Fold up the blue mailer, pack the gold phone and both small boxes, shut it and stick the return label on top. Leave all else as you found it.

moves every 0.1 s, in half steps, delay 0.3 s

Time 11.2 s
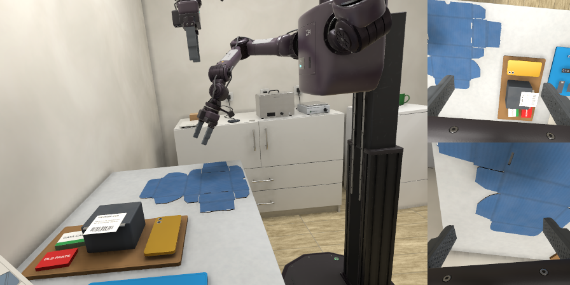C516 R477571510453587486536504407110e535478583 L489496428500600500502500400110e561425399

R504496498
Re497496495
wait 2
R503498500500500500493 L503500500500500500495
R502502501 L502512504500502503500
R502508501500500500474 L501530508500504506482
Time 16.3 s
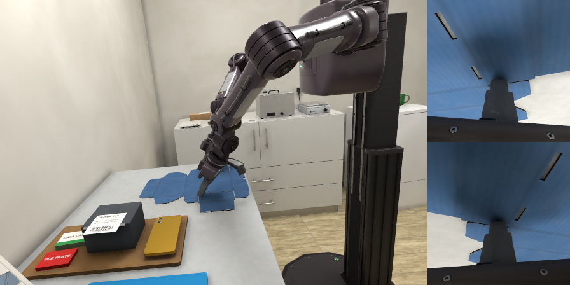C516 R476605511453587486536505407000e531497576 L478605453452587511470495405000e533497389

R574506505e511502515 L571504502e507502488
R570506504e508500512 L570506501e505500494
R568506503e513510516 L567506501e512510489
R567506501e523522522 L567506501e519524477
R556506502e520522520 L555506500e519522484
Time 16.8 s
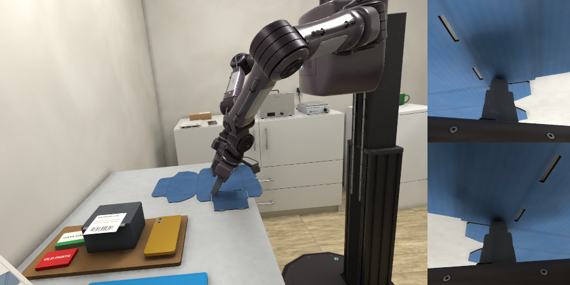C516 R490605511452587486536505407000e534497581 L492605453452587511470495405000e536497385

R541506501e511512509 L541506501
R523506501 L524506499
R512506502
hold
hold
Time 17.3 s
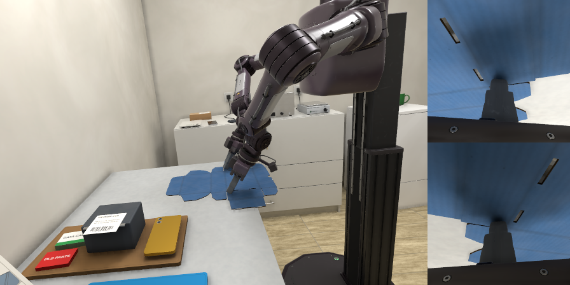C516 R502605511452587486536505407000e539500586 L504605454451587511470495405000e539500381

R507490501 L508492499
R504474501500500497500 L514480502500500497513
R489456501493502496500 L530476514501498498500
R473452504484500494500 L555484528501496498530
R458464506475500489500e524474528 L579492540501494498500e488530527
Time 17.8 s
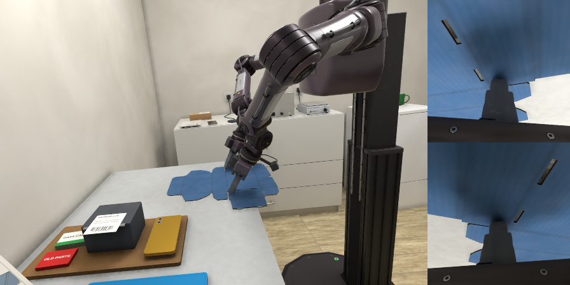C516 R503604512454587486536505407000e540500587 L505604454452587511470496405000e540500380

R447478507469500487500e520482522 L591496548503492497540e488544537
R441484508466500487500e519492518 L592500549503492497537e492560540
R438484508465500489500e514498512 L588502545504492498530e509576536
R441482508465502489500 L568506534503494500500e523578522
R442480506465502486500 L547510521e528562510
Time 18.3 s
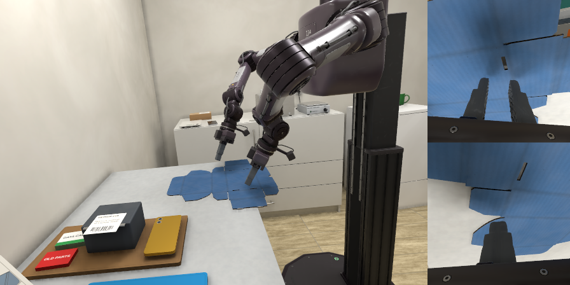C516 R492594513461586468535482408000e545494593 L524601463454588510475498403032e538506384

R444480505465500486500 L526520509500498500500e511524509
R441480505466500487500 L510526503
R440482507466500487500 L503526500
R441482508465500489500 L501520498
R442480506465500489500 L501512498
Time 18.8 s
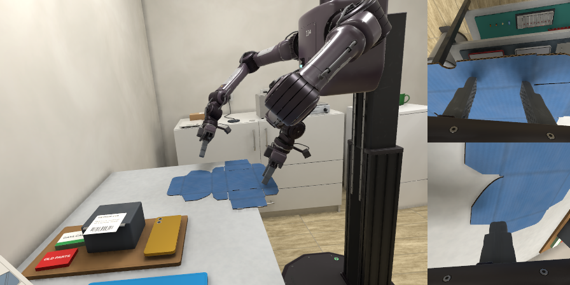C516 R477590515470577444531452418000e547495595 L537603470454588510479500402055e543522390

R442480506466502487500
R448488503469502487500
R457502501474500491500
R472534492483500496500
R487560484491500498500
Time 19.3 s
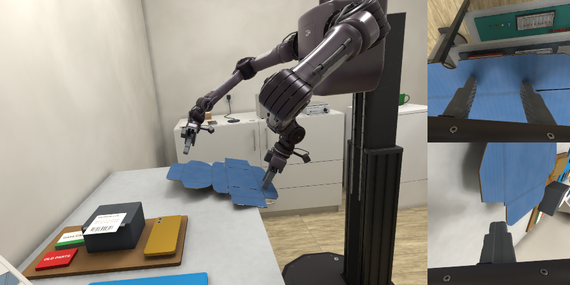C516 R460585517478558422523425438000e542502588 L537608470454588510479500402055e540520392

R499558483
R503538487500502500500
R505518494
hold
hold
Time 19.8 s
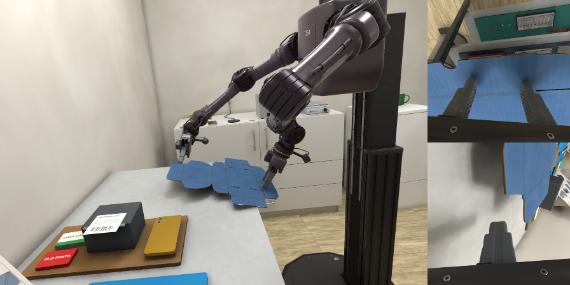C516 R453596515481547414518416450000e536515573 L537608470454588510479500402055e540520392

hold
hold
R502506479
R504512459
R505510439
R505502431 L501496498
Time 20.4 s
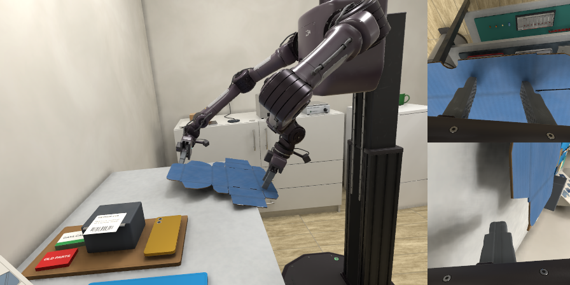C516 R453598515480548414518416449000e536517572 L537608470454588510479500402055e540520392

R507500436 L501484498
R504498451 L498472499502500501504
R503498471 L482470500501498508500
L463476500503496515512
L442484504505492525500
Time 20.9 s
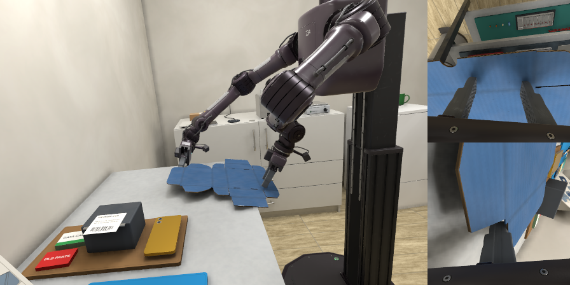C516 R454600499480547414518416449000e534519566 L537606470454588510479500402055e541521391

L429492503505490531508
L430496499505492531500
L442500498504494527500
L466510497501496517500
L488518498502498507500
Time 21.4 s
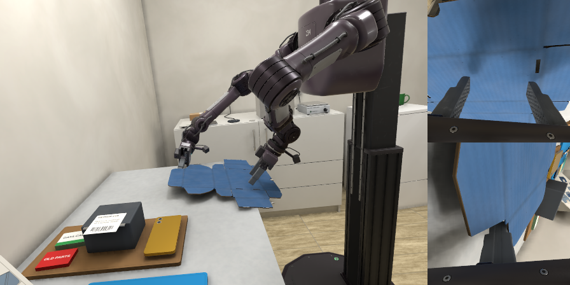C516 R454600496480548414518416449000e534520565 L523602470437577509485500401071e535513394

L498514499e495498512
hold
hold
hold
L501512498
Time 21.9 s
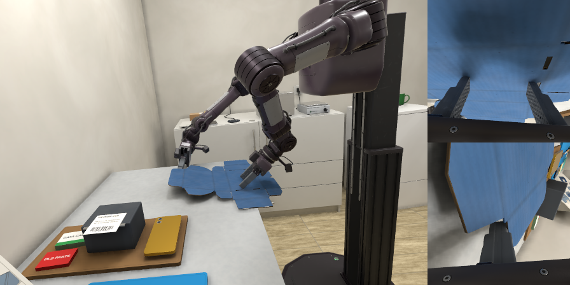C516 R454600497480548414518416449000e534520565 L516604470428569509487500401071e528506405

R504494498 L501520498
R507480498500496500500 L504520498
R511462499500492497500
R523434498501490493500e493450539
R535408498499486492500e499430554 L504520495
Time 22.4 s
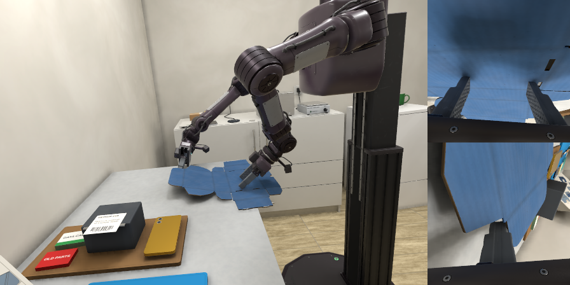C516 R454599497480548414518416449000e534520565 L515604471427568509488500401071e528506406

R551400498499486492500
R564402499500488494500
R577410499500492497500
R587420500500496497500
R596434497
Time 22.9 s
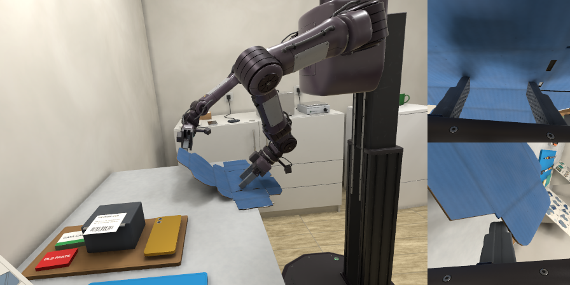C516 R463579497492549413519415451000e535506578 L515604471427568509488500401071e528506406

R605448497
R609464498e567478554
R613476499e564484546
R613492499e566490540
R612506500e564496533
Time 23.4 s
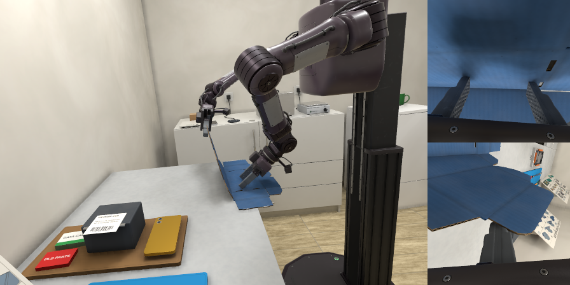C516 R489562498495549413519415451000e550495597 L515604471427568509488500401071e528506406

R608522502e559502526
R601530501e551502520
R574528499
R544520498
R510504498
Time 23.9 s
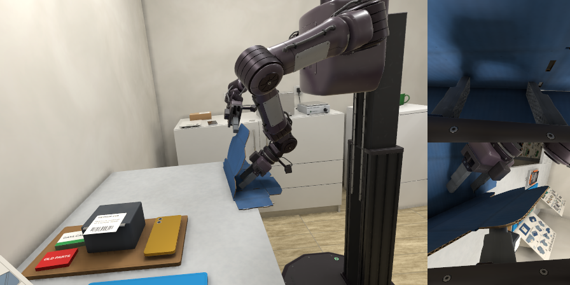C516 R516562499495549413519415451000e568493608 L516604471427568509488500401071e528506406

R479490498
R443478496
R419470497
R405474495
R399482493e434498470
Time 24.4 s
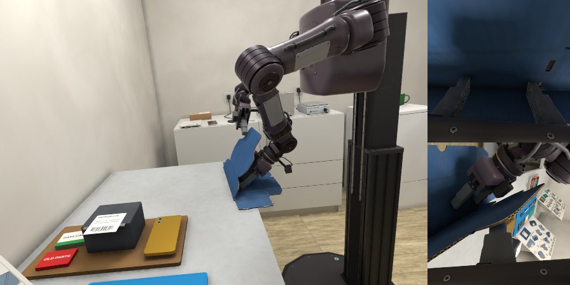C516 R523565499495549413519415452000e572493609 L516604471427568509488500401071e528506406

R397494495
R397506495
R400518494
R402530496
R409538496
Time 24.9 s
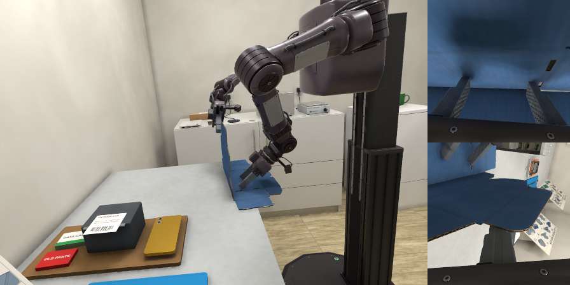C516 R496560498496549413519415452000e557493603 L515604471427568509488500401071e528506406

R418542499e442518441
R436538514
R456528536
R476518569
R492512590502500501500
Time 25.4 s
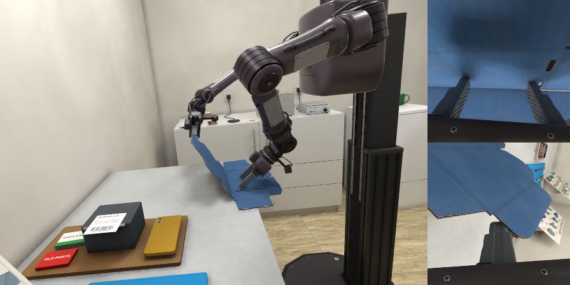C516 R471570498496548413518414452000e541498588 L515604471427568509488500401071e528506406

R515524588506498502500
R539542569510494503500
R558558546513492503500
R568564531516492503500
R572566526519492503500e517494517
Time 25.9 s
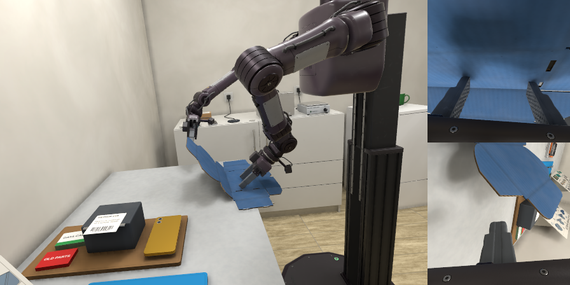C516 R469576518496551414520416450000e541499588 L516604471427568509488500401071e528506406

R569562524516492503500e512496513
R550546518512494502500e508496506
R532530511509496502500e505500504
R515514504
hold
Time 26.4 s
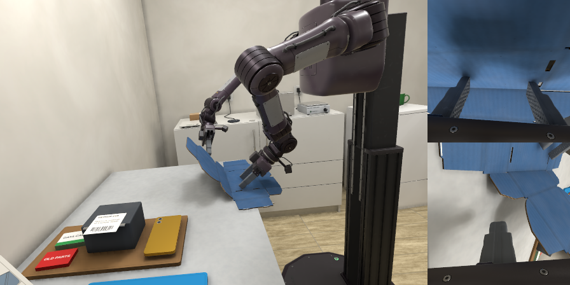C516 R487593527501562422527424440000e547498594 L516604471427568509488500401071e528506406

hold
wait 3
R498498496
hold
hold
hold
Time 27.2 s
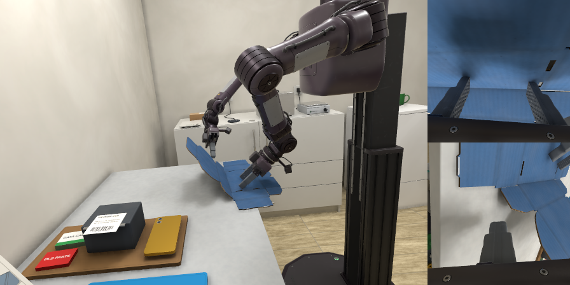C516 R489596528501564423528426439000e547498595 L515604471427568509488500401071e528506406

R502506486
R505512470
R507518454
R511518447503502500500
R528508464506504502500
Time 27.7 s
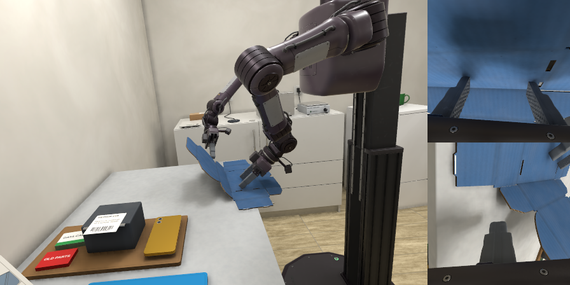C516 R489597526501564423528426439000e547498594 L516604471427568509488500401071e528506406

R543494486512504505500
R549486494520506507500
R547484487529508509500e520466522
R538488480533506510500
R529492475535506508500
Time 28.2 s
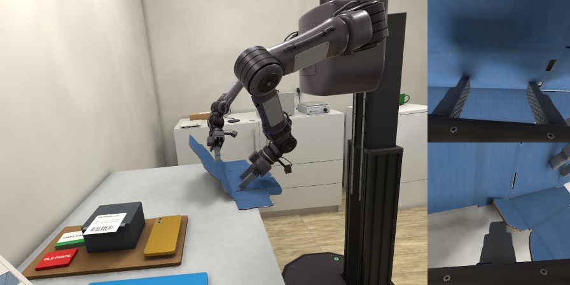C516 R496599517498569428528431433000e548499595 L515604471427568509488500401071e528506406

R523498470533504507500
R519502469535504508500
R514506465535504508500
R509510461535504508500e435498435
R499520455530502507500e431506421
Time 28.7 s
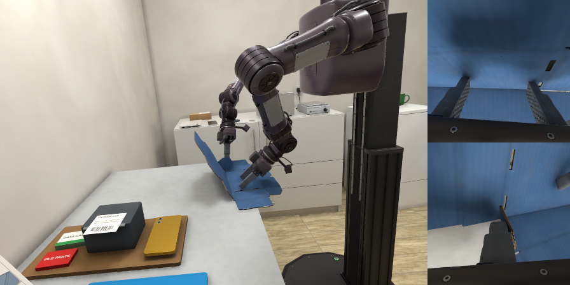C516 R504596513488586450528455415000e549493597 L515604471427568509488500401071e528506406

R490528453527500505500e433512409
R487526460521500502500
R486520473514500502500
R492510485
R498502496
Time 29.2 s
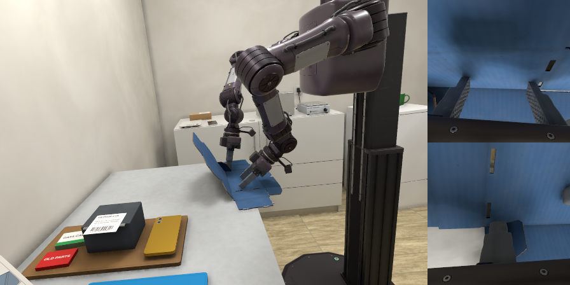C516 R505601501480596480528486405000e533494579 L515604471427568509488500401071e528506406

R506492508496500499500
R513482519491500498500
R514466527486500498500
R513450534481500497500
R507442535479500498500
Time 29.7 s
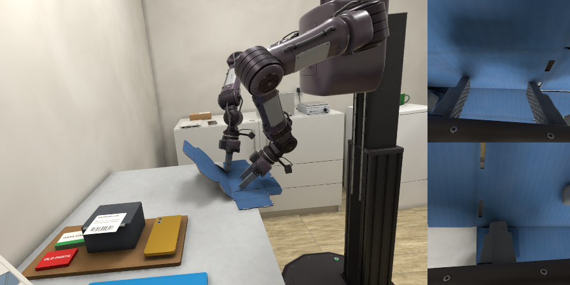C516 R504602500480596482528488405000e529495573 L515604470427568509488500401071e528506406

R500444528478498495510e554472564
R499460517488500495507
R498478506500506494512
R500492497513510490500
R500498494522514490512
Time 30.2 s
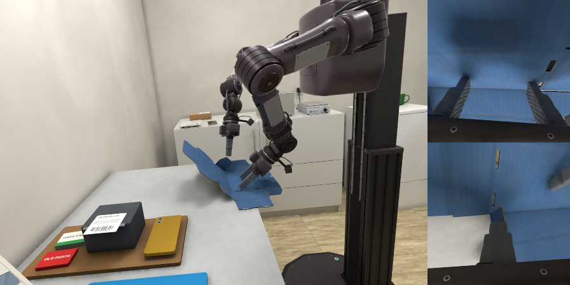C516 R506588509483592465528471408000e543489592 L516604471427568509488500401071e528506406

R500500494526516488500
R498498496527518486524
R501498496526516488500
R502498494525514489503
R501498496519512493500
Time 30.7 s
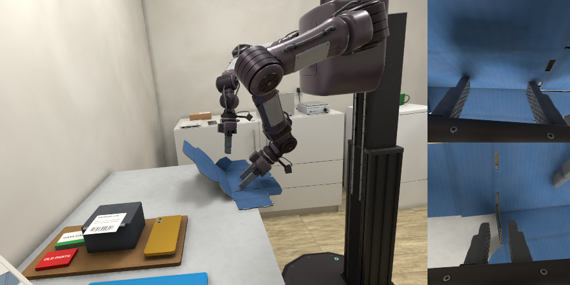C516 R506587508489598482515484402028e537486585 L515604471427568509488500401071e528506406

R500498497511508496500
R501500498505504497500
hold
hold
hold
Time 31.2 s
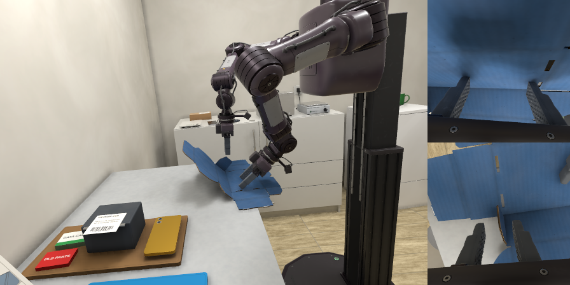C516 R506586507495600500503500400034e528485572 L515604470427568509488500401071e528506406

hold
hold
R502502501
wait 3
R500506497500498497500e496500492
R497514495501496493500e491502482
